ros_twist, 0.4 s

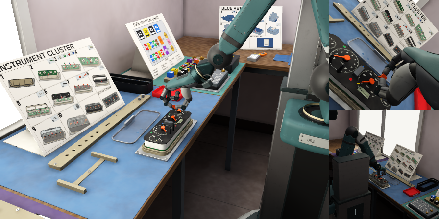R 115 -451 80, 1 -14 -99, 9 -99 14, 2, tips 18 34 106, 19 58 108, 7 45 63. Base. Camera 956 -97 514, -82 -38 -43, -41 91 -1

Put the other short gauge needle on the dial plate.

twist: {linear: {x: 0.000, y: 0.000, z: 0.000}, angular: {x: 0.00, y: 0.00, z: 0.00}}
gripper: {position: 0.000}
thumb: {thumb_x: 0.000, thumb_y: 0.000, thumb_z: 0.000}
index: {index_x: 0.000, index_y: 0.000, index_z: 0.000}
middle: {middle_x: 0.000, middle_y: 0.000, middle_z: 0.000}
cmd_vel: {linear: {x: 0.208, y: 0.000}, angular: {z: -0.004}}
